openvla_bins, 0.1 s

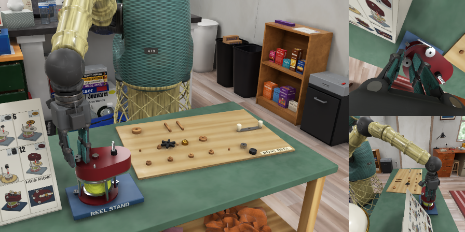R -249 99 908, 0 91 42, 82 -24 52, 24. Camera 631, 2 -91 -42

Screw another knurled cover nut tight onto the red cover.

128 128 128 128 125 127 70
